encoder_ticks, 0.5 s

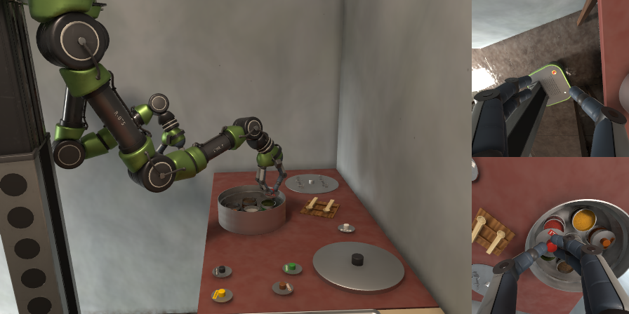R joints -24 19 86 -13 -63 -161, 622 0 928, 7 1 -100, -99 -13 -7, 6, tips 0 -13 144, 12 9 146, -12 11 146. L joints 12 -23 140 21 -95 139, 313 249 963, -14 11 -98, 81 -56 -18, 58, tips 0 38 145, 12 -37 147, -12 -37 147. Torso joints 691. Base. Camera 196 -1204 1448, 23 92 -30, 97 -26 -3
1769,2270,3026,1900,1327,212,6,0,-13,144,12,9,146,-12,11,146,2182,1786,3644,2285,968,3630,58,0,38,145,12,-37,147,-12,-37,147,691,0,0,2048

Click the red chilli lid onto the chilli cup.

1770,2284,2911,1895,1388,228,0,0,0,138,12,-1,142,-12,1,142,2182,1785,3644,2284,968,3630,59,0,39,145,12,-37,147,-12,-37,147,691,0,0,2048
